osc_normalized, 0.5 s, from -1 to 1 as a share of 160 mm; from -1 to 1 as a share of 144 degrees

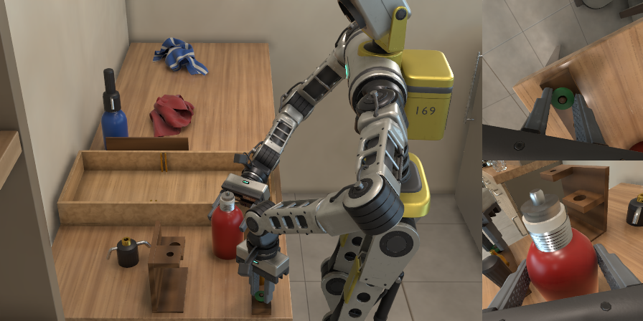R 384 175 94, 40 84 -36, 90 -43 0, 79. L 288 368 43, 0 0 -100, 82 -58 0, 28. Base. Camera 241 1470 1070, 7 -85 -52, -100 -9 0

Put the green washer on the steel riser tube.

[0.000, 0.000, 0.000, 0.000, 0.000, 0.000, -0.27, 0.005, -0.011, 0.146, 0.000, 0.000, 0.000, 0.55, 0.000, 0.000, 0.000]
